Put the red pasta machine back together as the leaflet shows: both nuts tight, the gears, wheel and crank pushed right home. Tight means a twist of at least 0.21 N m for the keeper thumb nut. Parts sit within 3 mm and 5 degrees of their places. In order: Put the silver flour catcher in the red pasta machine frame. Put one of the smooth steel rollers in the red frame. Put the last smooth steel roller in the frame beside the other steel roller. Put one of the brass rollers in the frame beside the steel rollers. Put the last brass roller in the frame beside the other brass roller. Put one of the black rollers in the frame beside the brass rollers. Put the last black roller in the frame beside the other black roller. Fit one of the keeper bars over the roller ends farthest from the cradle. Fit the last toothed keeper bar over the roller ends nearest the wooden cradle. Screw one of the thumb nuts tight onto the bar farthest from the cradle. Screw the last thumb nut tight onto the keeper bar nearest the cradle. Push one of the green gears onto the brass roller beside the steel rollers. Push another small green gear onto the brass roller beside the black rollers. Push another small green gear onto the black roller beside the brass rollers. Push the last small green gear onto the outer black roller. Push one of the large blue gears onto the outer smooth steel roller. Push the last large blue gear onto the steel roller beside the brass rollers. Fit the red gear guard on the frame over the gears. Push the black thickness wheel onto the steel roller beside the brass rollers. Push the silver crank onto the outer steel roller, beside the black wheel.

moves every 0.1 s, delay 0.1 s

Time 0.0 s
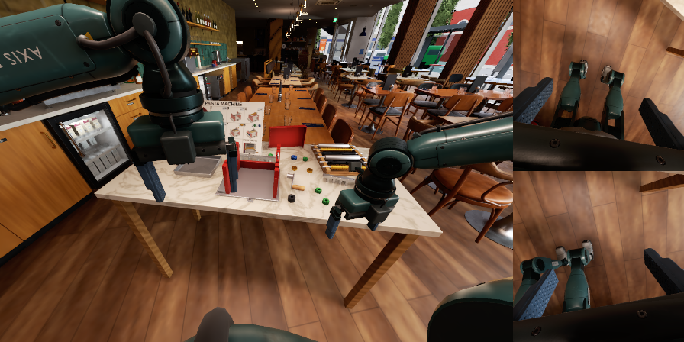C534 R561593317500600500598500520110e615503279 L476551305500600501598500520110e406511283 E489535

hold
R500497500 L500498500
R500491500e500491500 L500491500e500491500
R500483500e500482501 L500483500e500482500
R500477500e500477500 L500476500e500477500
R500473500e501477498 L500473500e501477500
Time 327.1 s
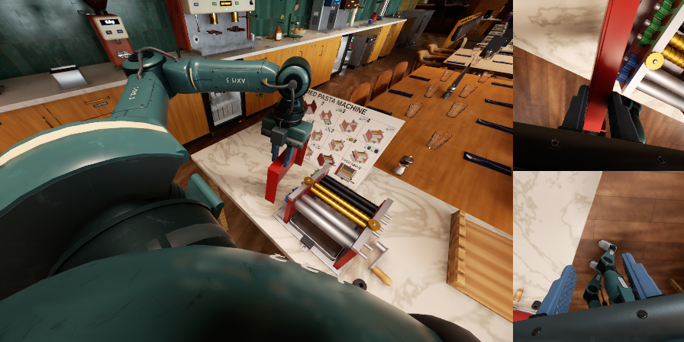C545 R615581191500600500477500403059e581531123 L519585338498600499579501439026e446532351 E548546

L515526497501509500500
L511518494501503500500
L506508496
hold
hold
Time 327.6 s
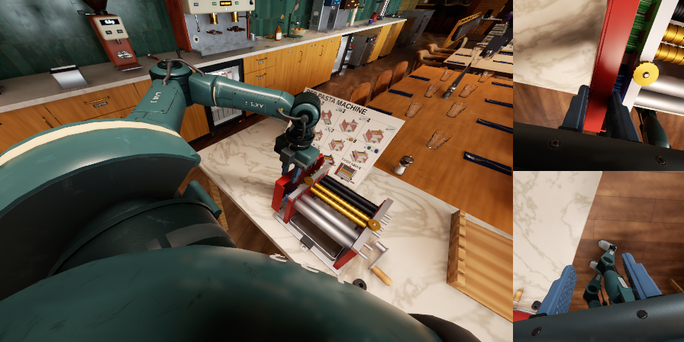C545 R615581191500600500477500403059e581531123 L526599337498600500567502426026e454536353 E548546

L500499500
L501499500501500499500
L502502499500500497500
L503507498500500495500
L503509498500500495500
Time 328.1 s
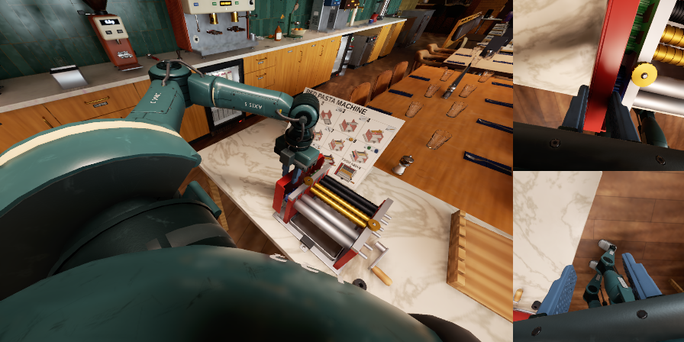C545 R615581191500600500477500403059e581531123 L527599337500600500567500426026e454536353 E548546

L502509498500500496500
L501506499
hold
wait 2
L500500500
L500503500
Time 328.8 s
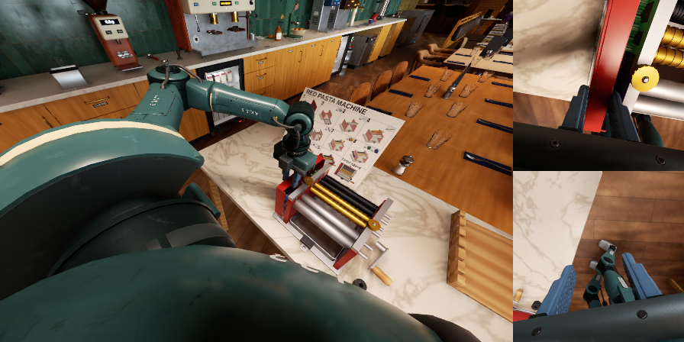C545 R615581191500600500477500403059e581531123 L527603336505600499567496426026e452538353 E548546

L500505500
L501505500
L501504500
L501504499
L501504499
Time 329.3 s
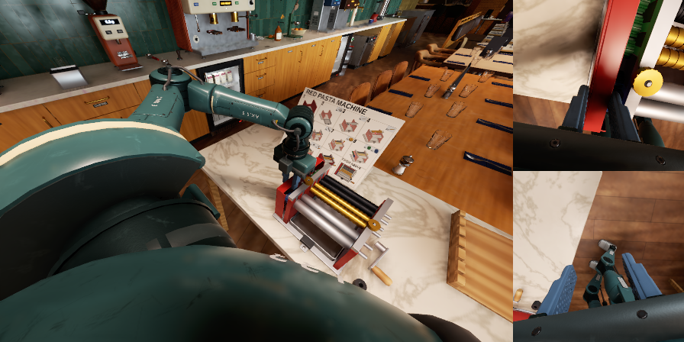C545 R615581191500600500477500403059e581531123 L528606336505600499567496426026e453539353 E548546

L501504499
L501504499
L501503499
L501502500
L500501500
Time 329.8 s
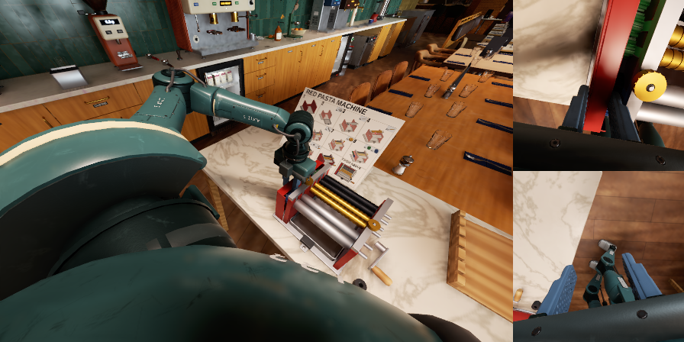C545 R615581191500600500477500403059e581531123 L528608336505600499567496426026e454540353 E548546

hold
hold
L500499500
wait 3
R495505509501493500500 L500500500500500500510
R490512520502486500500 L500499500500500500504
R484519532503478500500 L500495500
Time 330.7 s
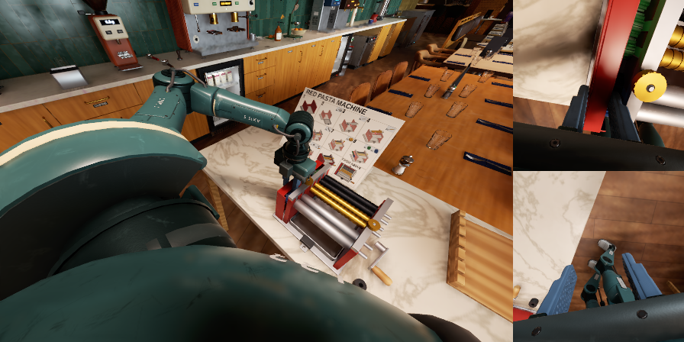C545 R613582193500600501484501401059e582532124 L528609336505600499567496426026e454540353 E548546

R480524540504471500496 L500490501
R477527545505467500500 L499482502
R476528547506465500494 L496477503500500499504
R475529548506465499500 L492473504500498500500
R475529549506465498500 L485472506499495501508
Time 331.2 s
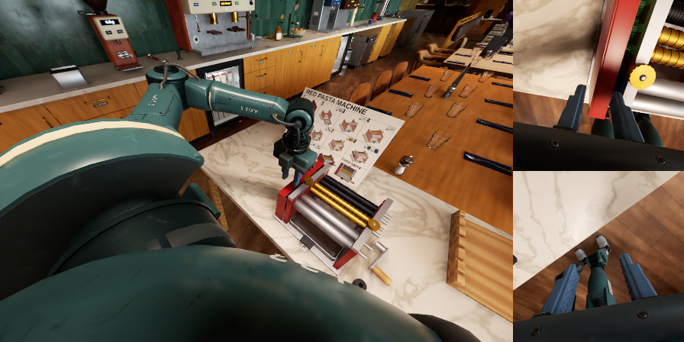C545 R601596216499600508540508409053e596536134 L527600337505600499567496426032e452538353 E548546

R475528549506465497500 L470475508499486501500
R475528548506465497497e528526547 L456481509499478501509
R475528548506465496500e524525550 L447483509499473501500
R476528549507466495500 L444485509499471502508
R476528549507466495500 L443486509499470503500
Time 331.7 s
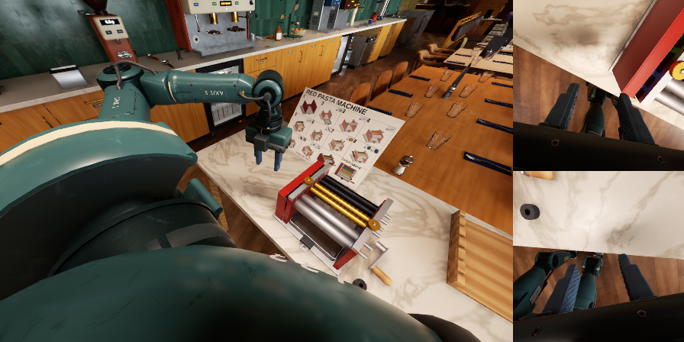C545 R587611242497598517588511454050e613550159 L507588341504600500589496454053e433535346 E548546

R476528548506466494500 L444485509499470502500
R477527545506468494500 L446486509499472502500
R479524541506471495500 L452488508500475502503
R484518531504478496500 L464491507500481502500
R490512520503485497500 L475494505500487501500e488507483
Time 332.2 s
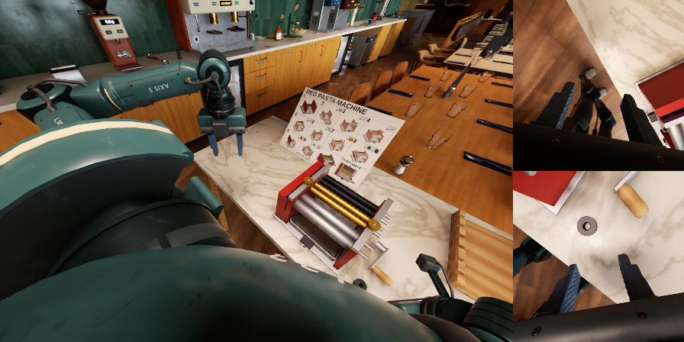C545 R575625266494597526599503511050e616564186 L479581346501600500600499503060e409539327 E548546

R496506510502493498500 L487497502500493501500
hold
R501500500500500500500
hold
hold
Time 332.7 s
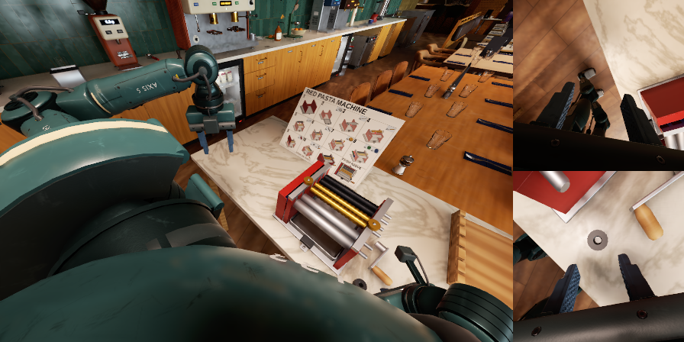C545 R572627270494596527598500521050e616566192 L474580347500600500599500512060e405540323 E548546

R499505509
R498511518500500500496
R498517518 L500500501
R499520513500500500493
R499521508
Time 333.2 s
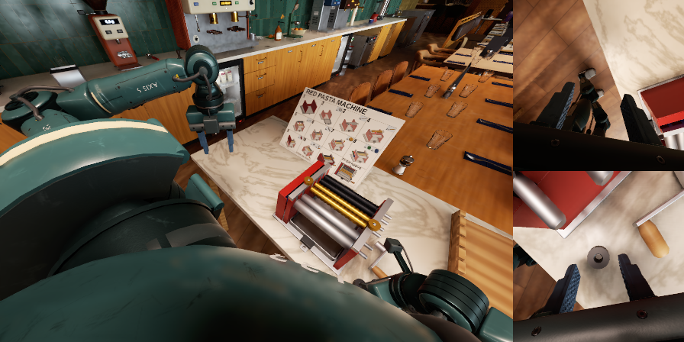C545 R572631276494596527598500521050e614569197 L474580347500600500599500512060e405540323 E548546

R499518505
R499511503
hold
hold
hold
hold
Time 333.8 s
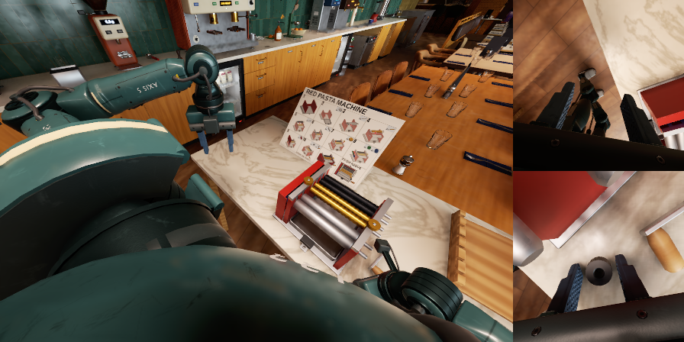C545 R571638279494596527598500521043e612572200 L474580347500600500599500512060e405540323 E548546

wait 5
R500500501500500500460
R500500501500500500460
R499500500500500500460
hold
hold
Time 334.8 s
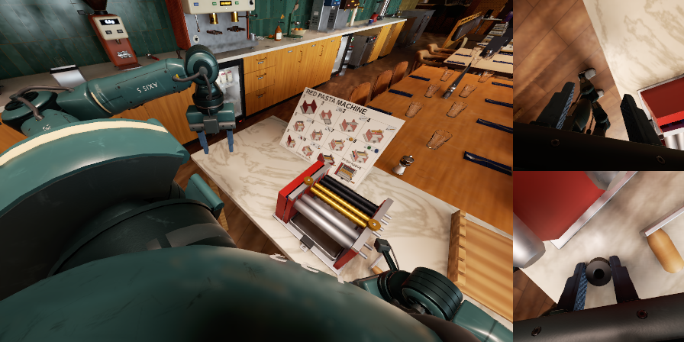C545 R571638279494596527598500521029e612572200 L474580347500600500599500512060e405540323 E548546

hold
R501494499
R501484498
R500476497499504503500
R497472495497511508500
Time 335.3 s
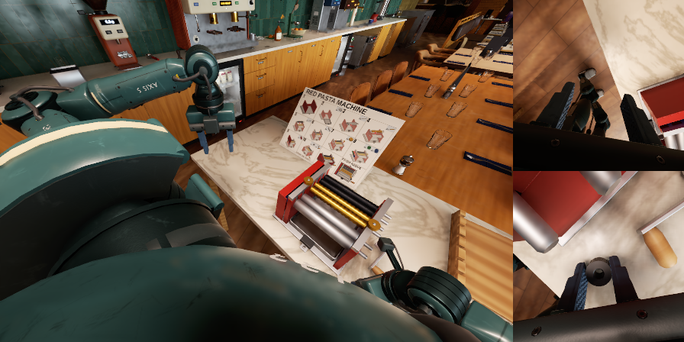C545 R571634278494596527598501520028e613571200 L474580347500600500599500512060e405540323 E548546

R494472493495521515500
R490476491493530521500
R489480491491535525500
R488480492491537526500
R489480493491537526500
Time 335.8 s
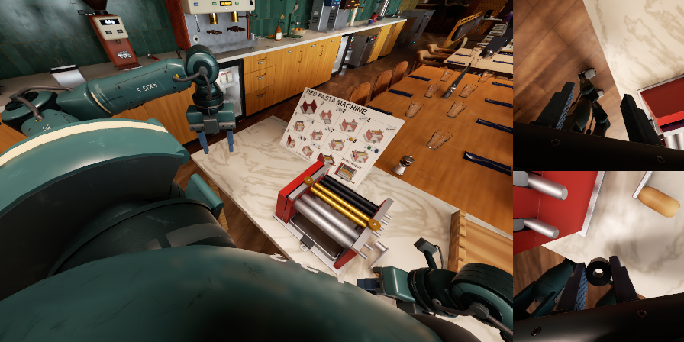C545 R567621274472593523589535471028e615568193 L474580347500600500599500512060e405540323 E548546

R489479493491537526500
R490479494491537526500
R490479495491537526500
R491479495491536526500e496496470
R492479496491536526500
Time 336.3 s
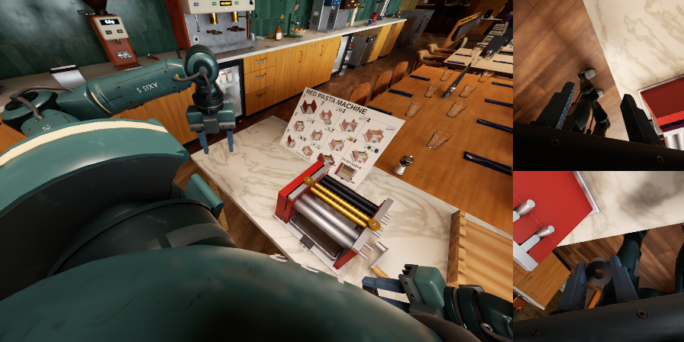C545 R562609270448577537525555421028e613569179 L474580347500600500599500512060e405540323 E548546

R496481497489535528500
R502487499486532530500
R509493503482528532500
R513499505479523533500
R514504507476518534500
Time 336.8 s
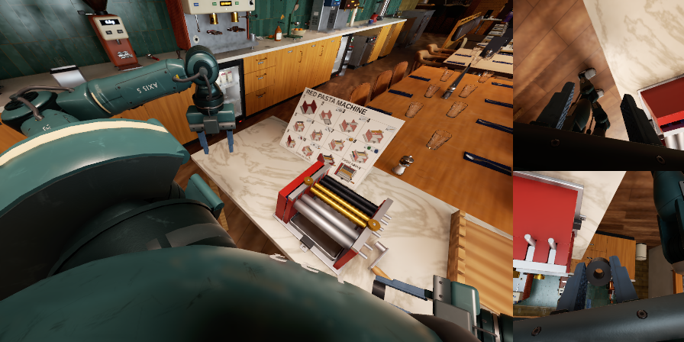C545 R563602270437557552451523416028e610568167 L474580347500600500599500512060e405540323 E548546

R511508508474513534500
R510510509472511534500
R509511509471510533500
R510510509471510533500
R510510510471511534500e497512519
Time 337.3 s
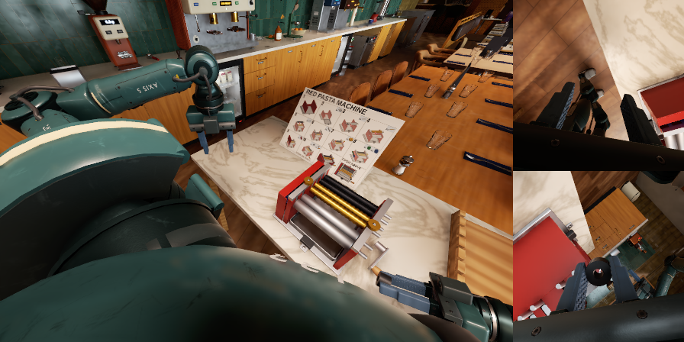C545 R569607274418535545443446438028e609575174 L474580347500600500599500512060e405540323 E548546

R511510511471511534500e496512518
R512510512472510533500e495513517
R511510512473510531500e494513515
R510508511476509528500e493511512
R505506511482506521500e494508510
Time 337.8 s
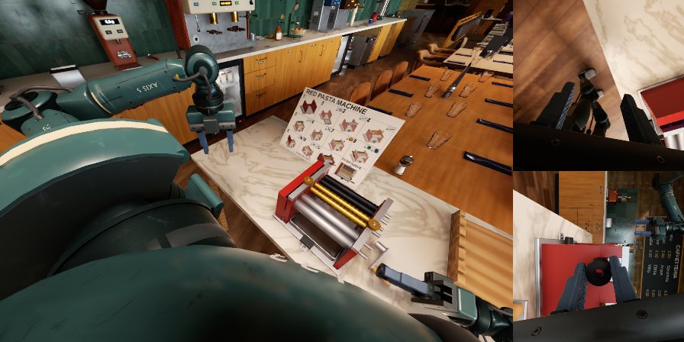C545 R576612281414506550486402487028e607582184 L474580347500600500599500512060e405541323 E548546

R497504512490504511500
R494502510496502504500
hold
R499500501
hold
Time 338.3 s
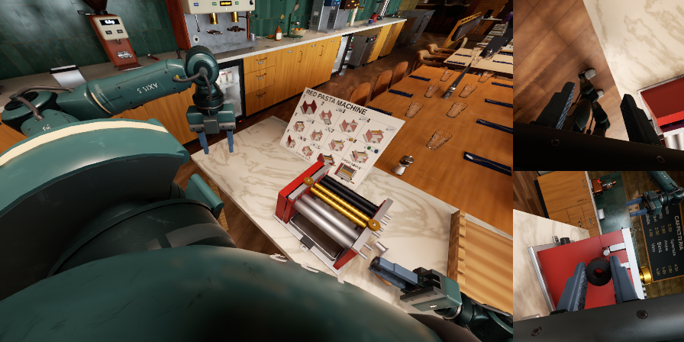C545 R575614285416499554502400501028e605585187 L474580347500600500599500512060e405540323 E548546

hold
R501499501
R502498502
R503497503501500499500
R503496504
R503496504500501499500
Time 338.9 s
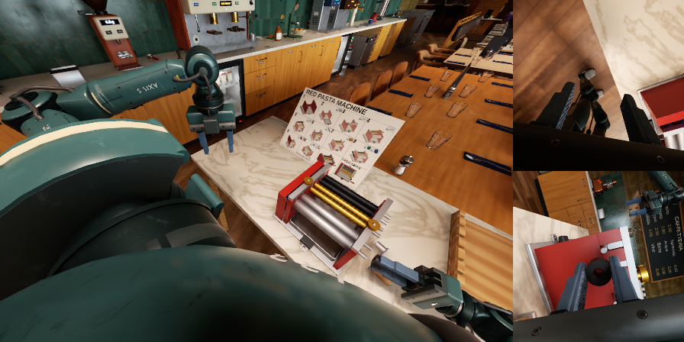C545 R576613286416499554501400500028e605585188 L474580347500600500599500512060e405540323 E548546

R502496504500501499500
R503497504
R503497504501501499500
R501497504
R498498504
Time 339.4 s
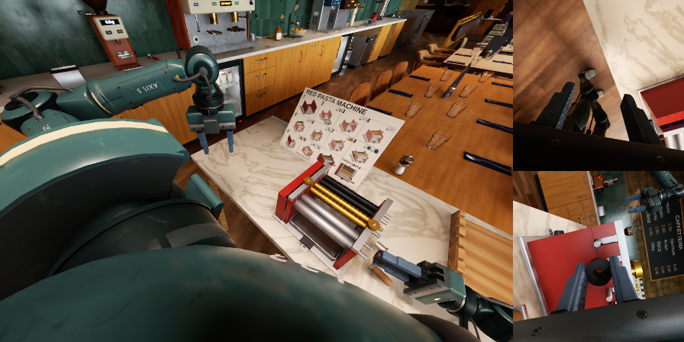C545 R577611288417500555499400499028e606584189 L474580347500600500599500512060e405540323 E548546

R497500504
R496501504
R496500504
R496500504
R496500504
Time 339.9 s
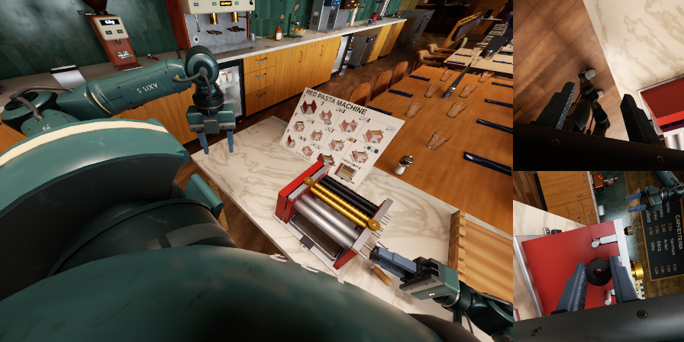C545 R575611290417500556499400499028e605584190 L474580347500600500599500512060e405540323 E548546

R496500505
R496500505
R497501505
R497500504
R496500504
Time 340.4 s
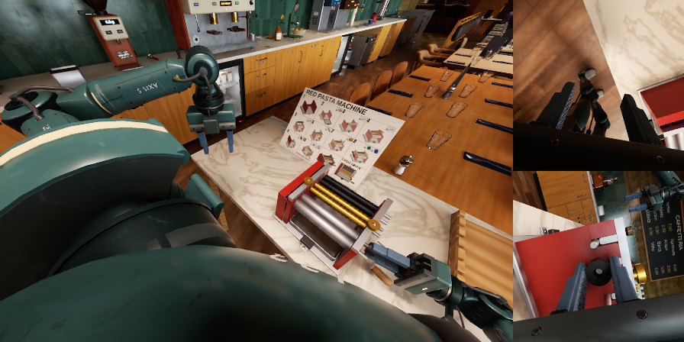C545 R573611293417500555500400499028e605585192 L474580347500600500599500512060e405540323 E548546

R496501505
R496501505
R496501504
R496501504
R496501505
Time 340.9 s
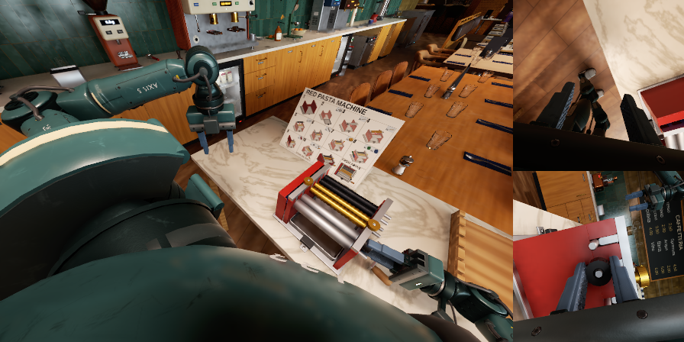C545 R571610295417500556500400499028e604586194 L474580347500600500599500512060e405540323 E548546

R497501504
hold
R497501504
R500500501
hold
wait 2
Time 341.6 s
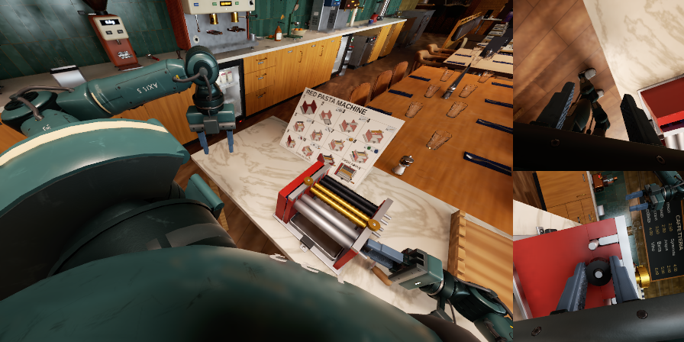C545 R571610295417500555500400499028e604586194 L474580347500600500599500512060e405540323 E548546

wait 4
R499501501500500500511
hold
hold
hold
R502499498
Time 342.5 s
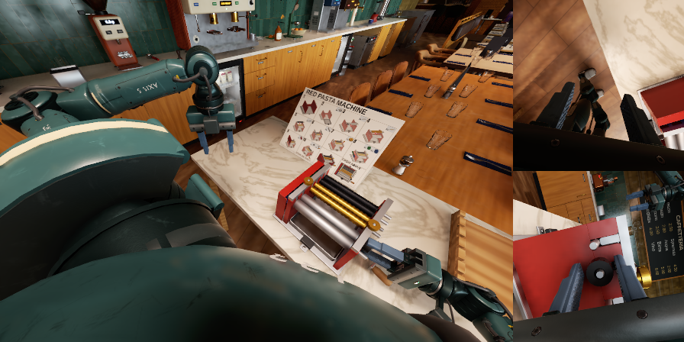C545 R571611295417500555500400499039e604586194 L474580347500600500599500512060e405540323 E548546

R509499492
R517499486500500499500
R523501482500500497500
R525503483502500492500
R523507492505498479500
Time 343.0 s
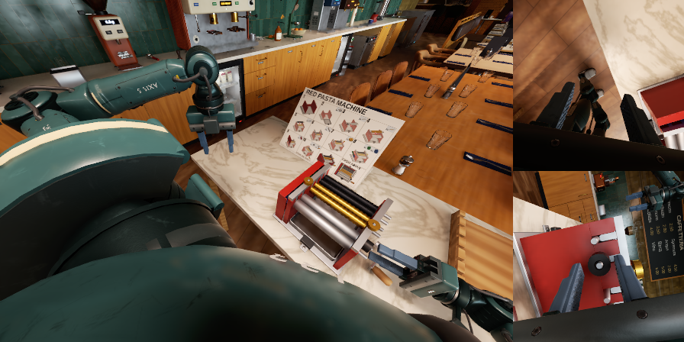C545 R576611291417501555498400499039e606584191 L474580347500600500599500512060e405540323 E548546

R520511503508497466500
R518513510510496459500
R519515511510494457500
R519514511508490457500
R520513511506486457500
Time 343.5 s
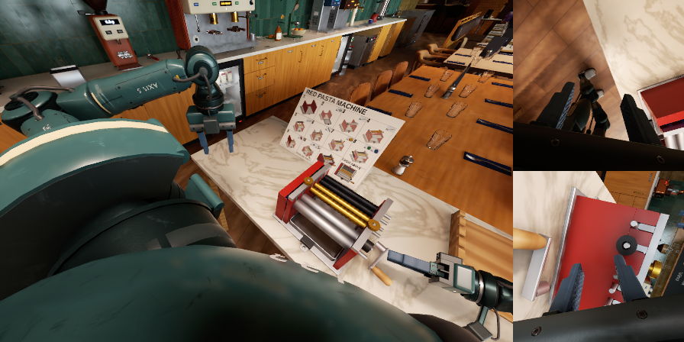C545 R588616291427542554442420483039e612575190 L474580347500600500599500512060e405540323 E548546

R521512510503482458500
R521512509500479460500
R520510508498479464500
R518508507497482470500e504479524
R513505505498487478500
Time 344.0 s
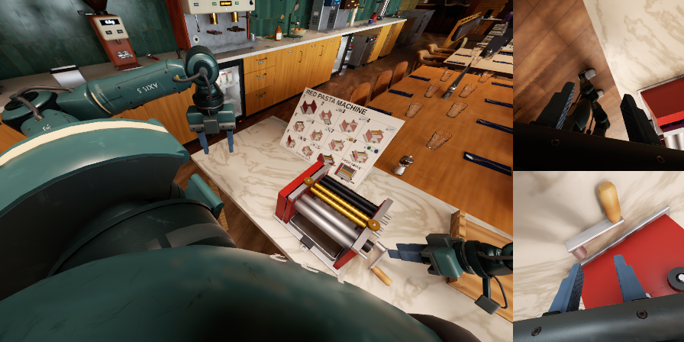C545 R599623297460583539413480454039e616563201 L474580347500600500599500512060e405540323 E548546

R509503503499491485500
R504502501499495493500
hold
hold
R499501501500501500500
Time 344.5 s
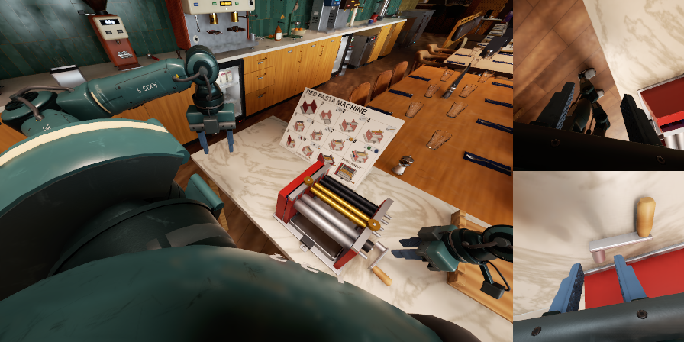C545 R603624298476592533419500442039e617558207 L474580347500600500599500512060e405540323 E548546

R497506505
R494513510500501500500
R493517511
R493518511500501500497
R495517508
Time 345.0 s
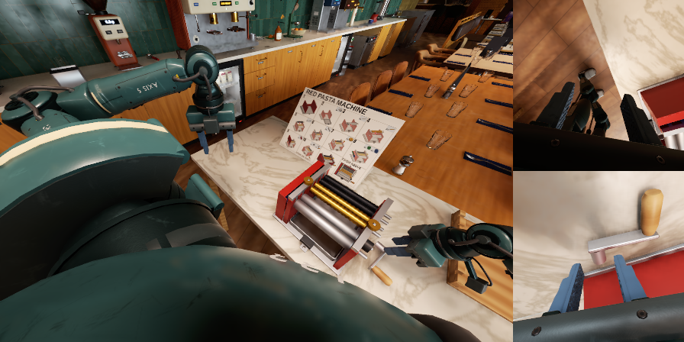C545 R600629302477592533418500443039e615561210 L474580347500600500599500512060e405540323 E548546

R496516506
R498514504
R498512502
R499507500
hold
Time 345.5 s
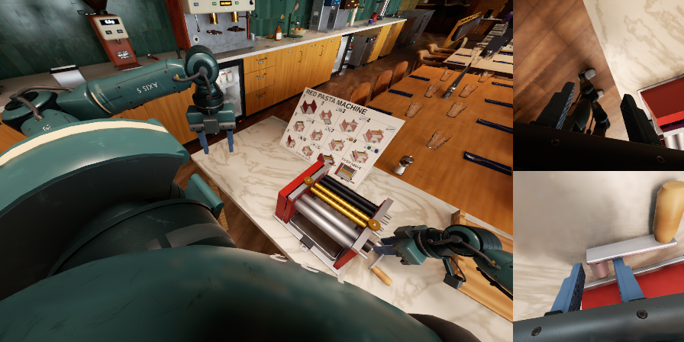C545 R599637305477592533418500443036e612565215 L474580347500600500599500512060e405540323 E548546

hold
hold
R500499500500500500463
hold
hold
hold
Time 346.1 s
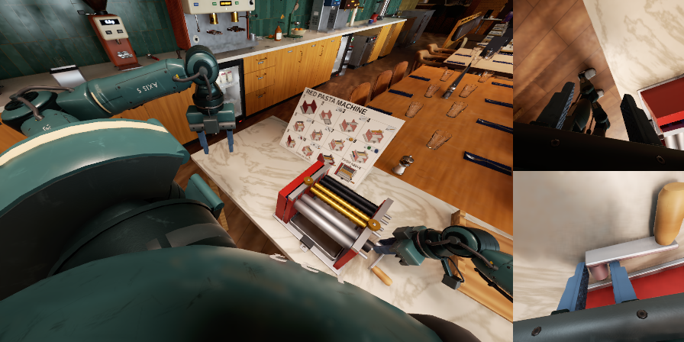C545 R598637305477592533418500443022e612565214 L474580347500600500599500512060e405540323 E548546

hold
hold
R502495499
R504486496
R504477493502499500500
R503470491504497500500
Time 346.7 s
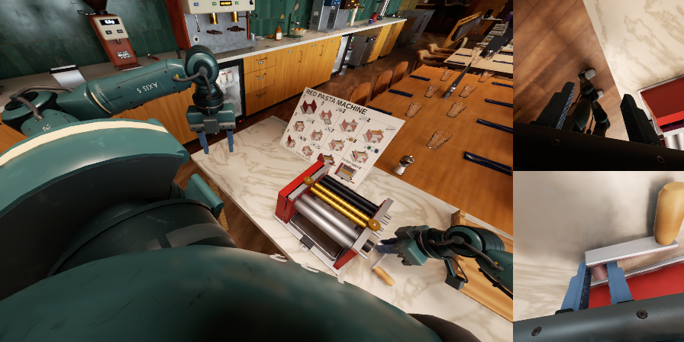C545 R599635304477592533418500443021e613564213 L474580347500600500599500512060e405540323 E548546

R498464491511492500500
R491457493521484501500
R484456493530480500500
R480459493536479499500
R479465493539482496500
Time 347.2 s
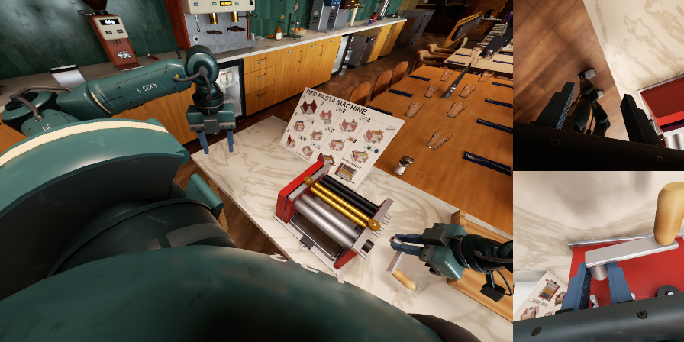C545 R596614299469579553431520430021e618560195 L474580347500600500599500512060e405540323 E548546

R478470492540487494500
R479476491538494491500
R483482491534501489500
R484486491530505488500
R486492491525508488500e482517476
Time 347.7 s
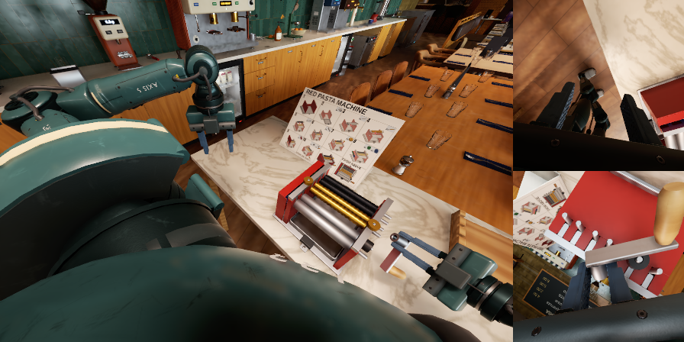C545 R586599294466533588451573453021e611570171 L474580347500600500599500512060e405540323 E548546

R489497491518512487500e496498488
R492501491514515486500e503492497
R491500491514515486500e499502500
R490506489511519483500e494514504
R488514487506525480500
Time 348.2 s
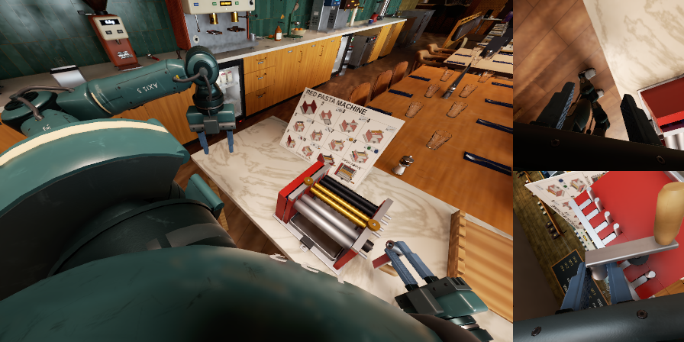C545 R580597289492506600465593492021e607573165 L474580347500600500599500512060e405540323 E548546

R488522486501527479500
R489529487496526480500
R490526493495521484500
R489515502497512491500
R492506506499505497500
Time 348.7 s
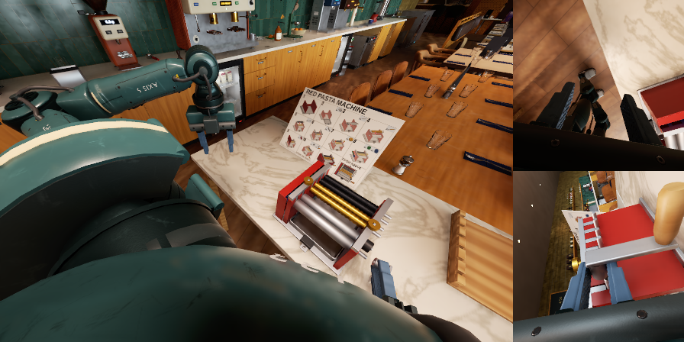C545 R575609282538500593498600501021e596591171 L474580347500600500599500512060e405540323 E548546

R496502504
hold
hold
R501499500
R502498501499499501500
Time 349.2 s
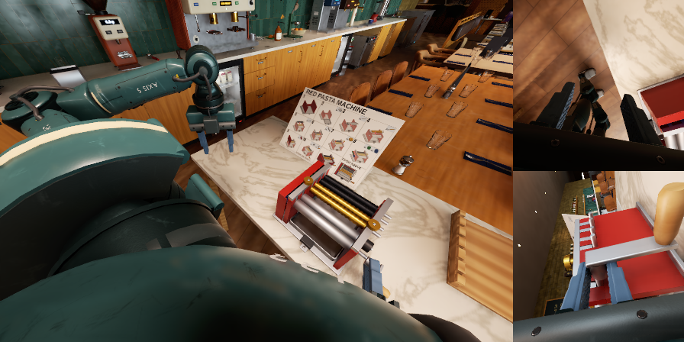C545 R573611284542500591501600500021e593595174 L474580347500600500599500512060e405540323 E548546

R502497502499499503500
R501498503
R499499503
R497500503
R496500504
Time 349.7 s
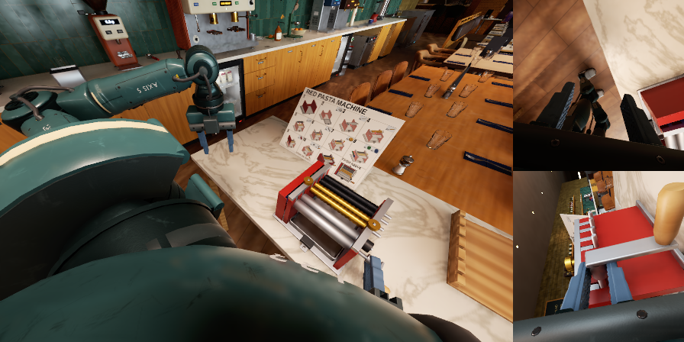C545 R573610285541502591498600499021e594594175 L474580347500600500599500512060e405540323 E548546

R494500505
R493500507
R499500500500499500500
hold
R500500501
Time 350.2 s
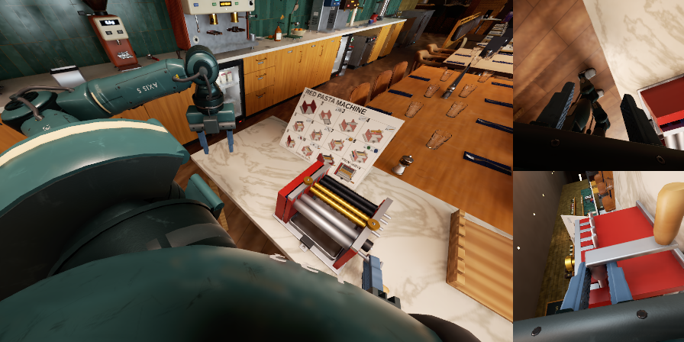C545 R573610285542502591498600499021e593595175 L474580347500600500599500512060e405540323 E548546

hold
hold
hold
R498499502
R497499503500499501500
R495499504
